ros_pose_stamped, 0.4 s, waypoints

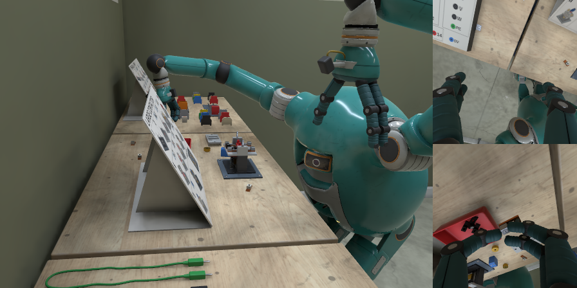R 446 -480 86, -23 9 -97, -68 -73 10, 5, tips 0 -13 129, 12 12 131, -12 6 129. L 375 315 275, 0 0 -100, 0 -100 0, 126, tips 0 75 145, 12 -74 147, -12 -74 147. Base. Camera 862 767 443, -42 -85 -32, -90 43 3
right_pose: {position: {x: 0.4459, y: -0.4798, z: 0.0859}, orientation: {x: 0.921, y: -0.370, z: -0.125, w: 0.003}}
right_gripper: {position: 0.0051}
right_thumb: {thumb_x: 0.0000, thumb_y: -0.0131, thumb_z: 0.1294}
right_index: {index_x: 0.0115, index_y: 0.0117, index_z: 0.1311}
right_middle: {middle_x: -0.0115, middle_y: 0.0064, middle_z: 0.1290}
left_pose: {position: {x: 0.3745, y: 0.3154, z: 0.2749}, orientation: {x: -1.000, y: -0.001, z: 0.000, w: 0.001}}
left_gripper: {position: 0.1261}
left_thumb: {thumb_x: 0.0000, thumb_y: 0.0751, thumb_z: 0.1454}
left_index: {index_x: 0.0115, index_y: -0.0741, index_z: 0.1465}
left_middle: {middle_x: -0.0115, middle_y: -0.0741, middle_z: 0.1465}
base: {forward: 0.0000, left: 0.0000, turn_left: 0.000}

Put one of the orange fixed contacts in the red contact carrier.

right_pose: {position: {x: 0.3988, y: -0.3785, z: 0.1386}, orientation: {x: 0.987, y: -0.136, z: -0.078, w: 0.034}}
right_gripper: {position: 0.0000}
right_thumb: {thumb_x: 0.0000, thumb_y: -0.0103, thumb_z: 0.1281}
right_index: {index_x: 0.0115, index_y: 0.0080, index_z: 0.1295}
right_middle: {middle_x: -0.0115, middle_y: 0.0068, middle_z: 0.1291}
left_pose: {position: {x: 0.3744, y: 0.3154, z: 0.2749}, orientation: {x: -1.000, y: -0.001, z: 0.000, w: 0.001}}
base: {forward: 0.0000, left: -0.0001, turn_left: 0.000}
